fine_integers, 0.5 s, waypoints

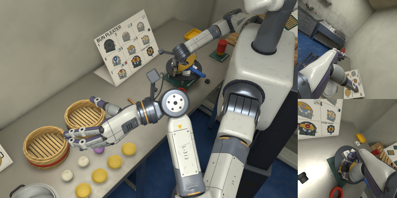R 401 -385 132, 1 0 -100, 20 -98 0, 22, tips 15 27 124, 24 63 125, 6 63 125, -10 43 56, -22 41 51. L 438 475 666, 97 -4 -22, -3 -100 4, 96, tips 15 12 123, 21 -106 124, 4 -106 125, -13 -107 122, -28 -104 102. Base. Camera 158 839 1220, 20 -64 -74, -94 -35 4
40096,-38544,13197,-31222,-3223,-169,2170,1455,2653,12443,2378,6325,12538,601,6321,12508,-1031,4302,5600,-2181,4149,5100,43809,47475,66646,24153,75,19309,9600,1501,1196,12309,2112,-10565,12424,398,-10618,12530,-1256,-10691,12154,-2816,-10436,10223,0,0,0

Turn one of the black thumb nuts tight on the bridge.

40174,-38520,13099,-31134,-4219,-65,2588,1428,2320,12441,2390,6647,12530,604,6633,12518,-1064,4277,5551,-2107,4070,5180,43824,47399,66656,24153,56,19312,9600,1500,1195,12310,2112,-10563,12425,398,-10617,12531,-1257,-10692,12153,-2816,-10436,10223,-7,-10,5
